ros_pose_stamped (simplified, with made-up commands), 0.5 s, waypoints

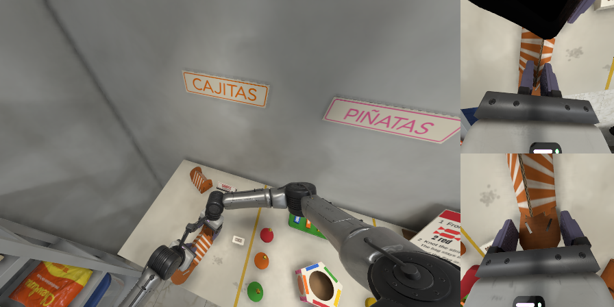R 454 -120 60, -10 41 -91, 97 24 0, 76. L 428 -14 91, 10 -41 -91, -97 -24 0, 16. Base. Camera 219 -50 861, 49 -42 -76, -65 -76 0
right_pose: {position: {x: 0.4538, y: -0.1195, z: 0.0605}, orientation: {x: -0.601, y: -0.770, z: -0.132, w: 0.170}}
right_gripper: {position: 0.0757}
left_pose: {position: {x: 0.4277, y: -0.0137, z: 0.0915}, orientation: {x: 0.769, y: -0.602, z: 0.171, w: 0.133}}
left_gripper: {position: 0.0159}
base: {forward: 0.0000, left: 0.0000, turn_left: 0.000}

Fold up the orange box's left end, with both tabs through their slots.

right_pose: {position: {x: 0.4468, y: -0.0916, z: 0.0718}, orientation: {x: -0.601, y: -0.769, z: -0.133, w: 0.172}}
right_gripper: {position: 0.0724}
left_pose: {position: {x: 0.4274, y: -0.0143, z: 0.0916}, orientation: {x: 0.769, y: -0.601, z: 0.171, w: 0.134}}
left_gripper: {position: 0.0116}
base: {forward: -0.0001, left: -0.0001, turn_left: 0.000}
